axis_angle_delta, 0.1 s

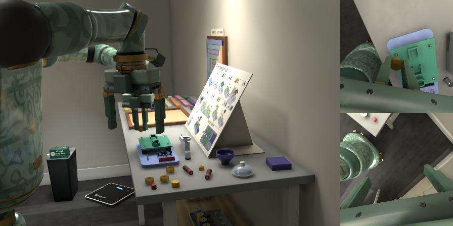R 444 -173 216, 0 0 -100, 89 -46 0, 110. L 407 320 82, 0 0 -100, 94 -35 0, 22. Base. Camera 533 -935 414, -2 97 -22, 100 0 -5

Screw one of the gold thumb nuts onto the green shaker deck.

right position: 0.0 0.0 0.0
left position: 0.0 0.1 -0.2; rotation: 0.27 0.06 0.96 1.3; gripper: 0.0
base: 0.0 0.0 0.0
